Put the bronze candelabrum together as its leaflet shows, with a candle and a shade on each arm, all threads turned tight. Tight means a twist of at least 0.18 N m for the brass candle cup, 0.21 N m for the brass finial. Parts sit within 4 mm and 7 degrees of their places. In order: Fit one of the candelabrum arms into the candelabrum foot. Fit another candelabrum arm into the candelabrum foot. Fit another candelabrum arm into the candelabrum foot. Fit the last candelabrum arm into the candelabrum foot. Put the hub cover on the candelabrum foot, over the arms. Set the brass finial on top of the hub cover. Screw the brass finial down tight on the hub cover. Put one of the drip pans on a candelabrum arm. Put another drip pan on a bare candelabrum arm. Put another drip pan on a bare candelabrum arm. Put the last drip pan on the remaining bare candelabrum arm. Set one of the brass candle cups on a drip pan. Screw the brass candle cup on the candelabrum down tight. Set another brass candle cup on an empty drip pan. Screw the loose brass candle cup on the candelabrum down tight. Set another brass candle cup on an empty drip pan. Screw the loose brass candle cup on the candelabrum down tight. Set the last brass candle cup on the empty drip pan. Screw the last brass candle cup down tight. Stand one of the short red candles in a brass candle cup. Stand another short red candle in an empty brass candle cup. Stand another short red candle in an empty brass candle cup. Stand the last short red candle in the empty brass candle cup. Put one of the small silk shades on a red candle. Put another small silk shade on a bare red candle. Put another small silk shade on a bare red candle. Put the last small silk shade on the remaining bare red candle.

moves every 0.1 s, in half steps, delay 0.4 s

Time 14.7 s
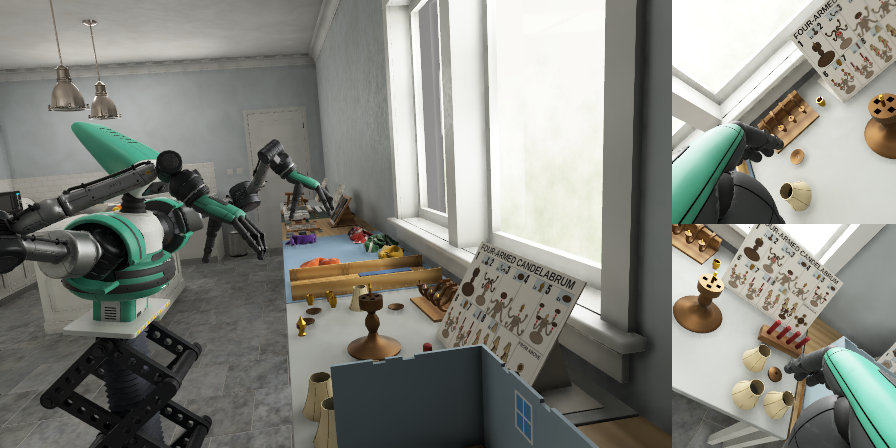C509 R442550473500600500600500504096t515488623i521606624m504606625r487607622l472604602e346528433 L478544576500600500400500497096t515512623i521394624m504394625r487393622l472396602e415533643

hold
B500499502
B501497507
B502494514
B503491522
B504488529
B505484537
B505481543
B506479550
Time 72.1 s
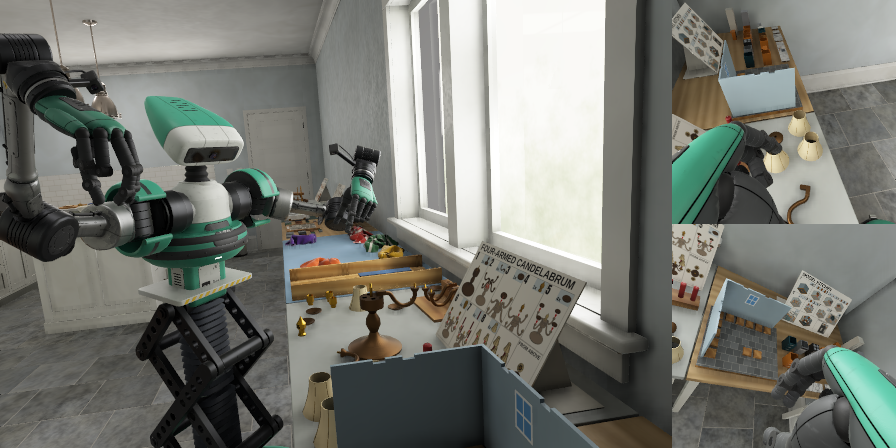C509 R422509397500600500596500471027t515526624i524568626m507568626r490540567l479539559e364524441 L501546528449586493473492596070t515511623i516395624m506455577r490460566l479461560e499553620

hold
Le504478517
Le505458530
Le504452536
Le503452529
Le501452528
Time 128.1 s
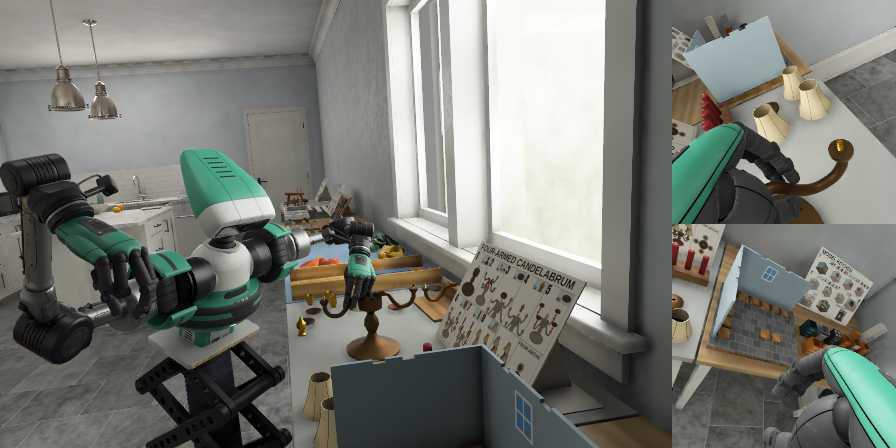C509 R422549397500600500596500471027t515526624i524568626m507568626r490540567l479539559e368569435 L501601528472595489486507599013t515468624i524441625m506439626r489457556l478458551e503571641

L508504502l498500506
L508492502i500501500r500501503l499500506
L508476502r499501504
L507460500
L508452502r500501500l499500502
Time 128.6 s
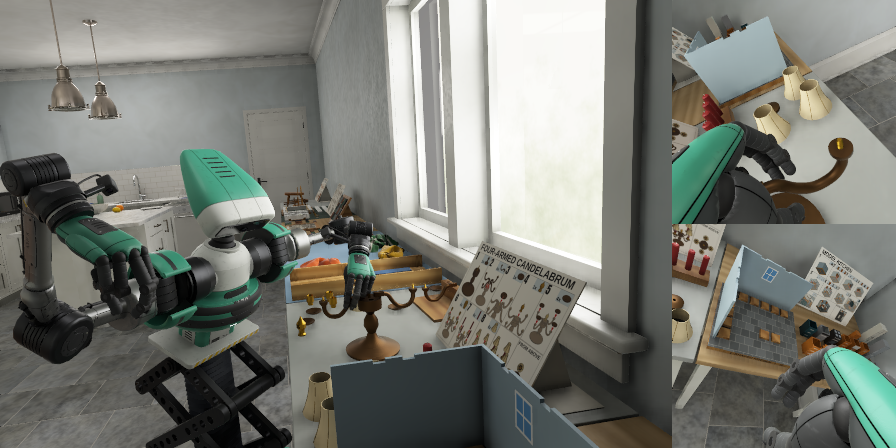C509 R422549397500600500596500471027t515526624i524568626m507568626r490540567l479539559e368569435 L501600529473596488486508599027t515474624i524432626m506433626r491459563l479462559e502571641

L509450503r500500499
L506452506l500500499
L512456511500500500500l501500498
L521460522502500499500l501500498
L539458537502500499500l501500498e491490515
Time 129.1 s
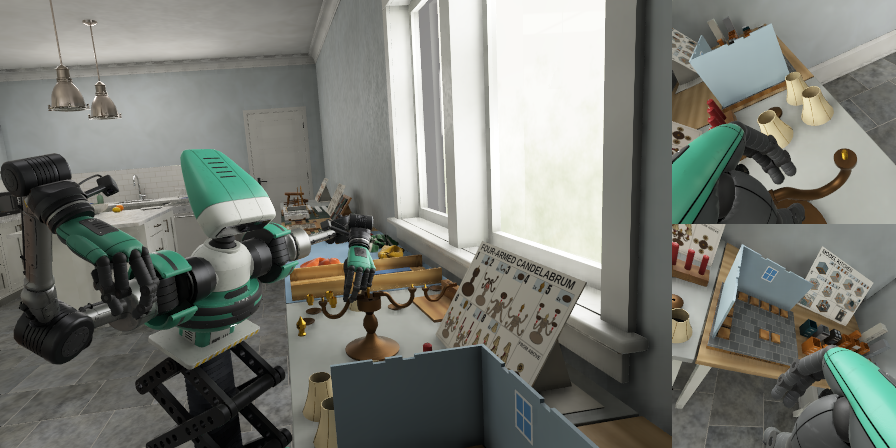C509 R422549397500600500596500471027t515526624i524568626m507568626r490540567l479539559e368569435 L502592529472595488485508599026t515474624i524433625m506433626r490460567l478462565e503569640

L555454550502500496500e487490516
L568454560502498496500l500500498e488496515
L576454568502498496500l500500498e490498514
L579466573503500498500e493502512
L580480574502500496500e492502510
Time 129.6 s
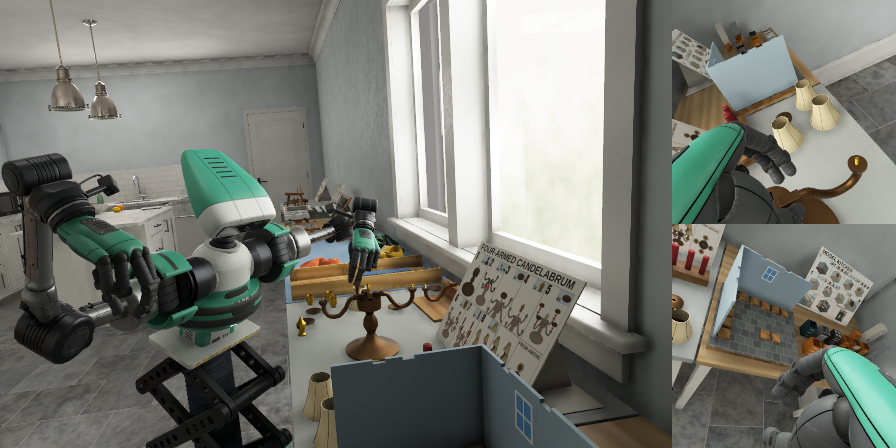C509 R422549397500600500596500471027t515526624i524568626m507568626r490540567l479539559e368569435 L508581535473596489485507599026t515474624i524433625m506433626r490460566l479461562e501567642

L580504574504500495500e492508513
L580522574506500494500e492508513
L579540573506498494500e490510514
L575548570504498495500
L574554569504500495500
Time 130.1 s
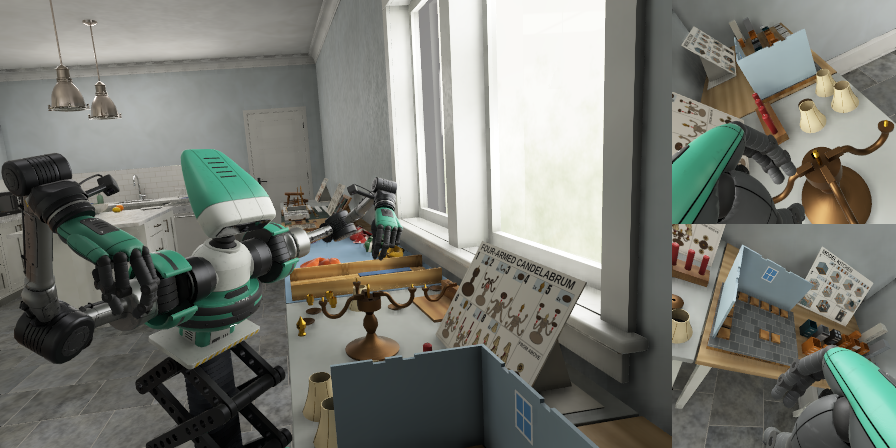C509 R422549397500600500596500471027t515526624i524568626m507568626r490540567l479539559e368569435 L528573553476596490484506599026t515474624i524433625m506433626r490460566l479461560e499568645

L573556567504500495500
L573554567504500495500
L573552567504498495500
L574552569504498495500
L574554569504500495500
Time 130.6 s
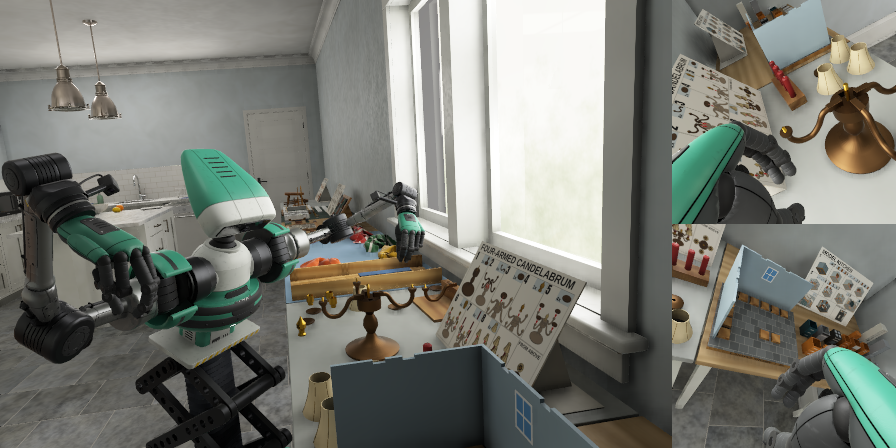C509 R422548397500600500596500471027t515526624i524568626m507568626r490540567l479539559e368569435 L548584572480598493484503599026t515474624i524433625m506433626r490460566l479461560e497571648

L573554567504500495500
L573552567504498495500e522498471
L566546560504498495500e523498466
L556538552e522498461
L541536537502500496500
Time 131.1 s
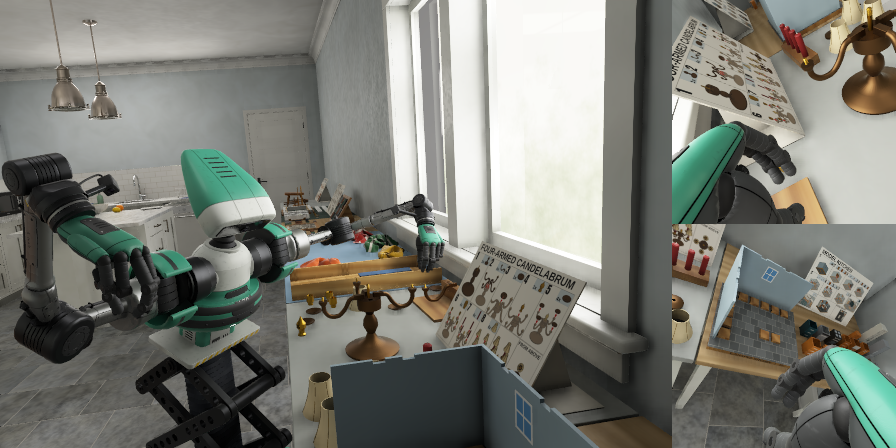C509 R422548397500600500596500471027t515526624i524568626m507568626r490540567l479539559e368569435 L567598590483598496483501599026t515474624i524433625m506433626r490460566l479461560e500573644

L529534526
L517532515
L507530507
L501520502
L500508500
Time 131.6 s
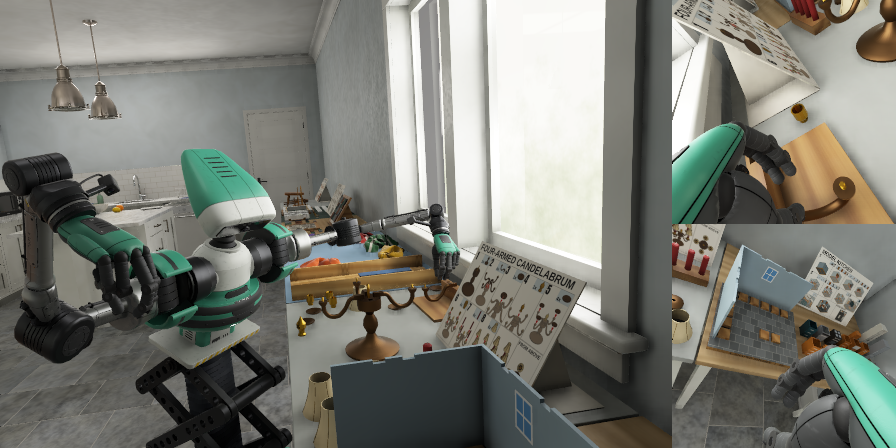C509 R422548397500600500596500471027t515526624i524568626m507568626r490540567l479539559e368569435 L581610603486599497483500598026t515474624i524433625m506433626r490460566l479461560e506573635

hold
hold
L498514501501502497500
L498528501
L498534501499502498500
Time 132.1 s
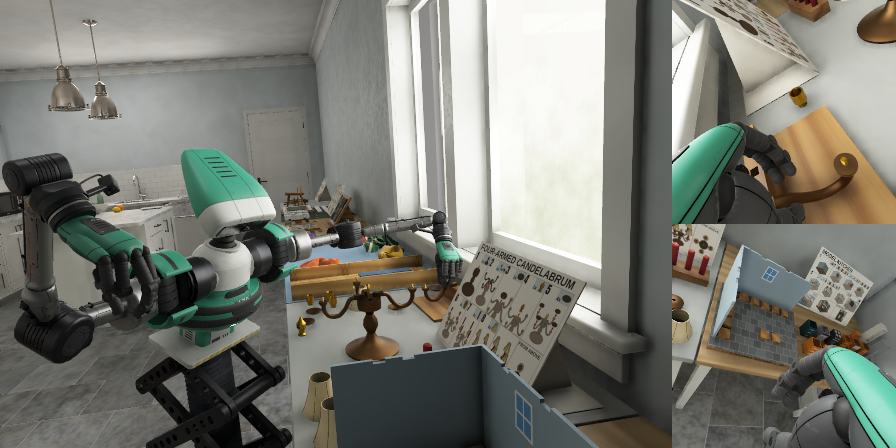C509 R422548397500600500596500471027t515526624i524568626m507568626r490540567l479539559e368569435 L583615605486599498483500598026t515474624i524433625m506433626r490460566l479461560e507574635

L500530500
L498524501
L498518501
hold
hold
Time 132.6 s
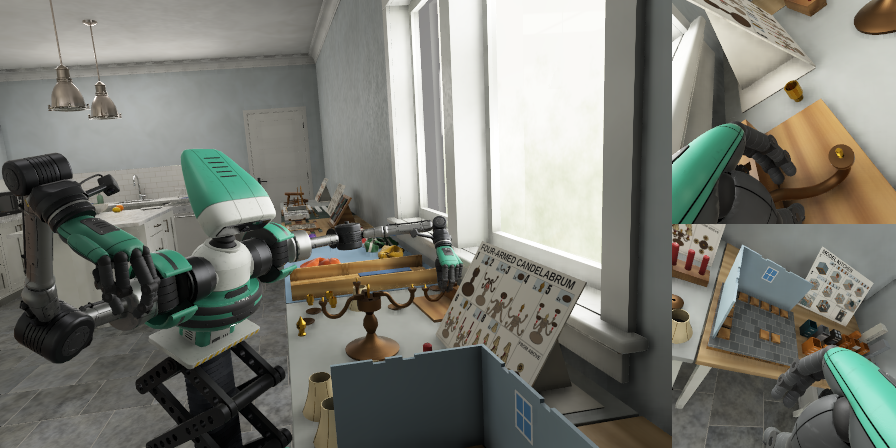C509 R422548397500600500596500471027t515526624i524568626m507568626r490540567l479539559e368569435 L583621605487599498484500599026t515474624i524433625m506433626r490460566l479461560e506576636

L500502500t500497500i500503500m500503500
Lt500495500i500505500m500506500
Li500505500
Lt500496500i500505500m500506500
Lt500496500i500505500m500506500
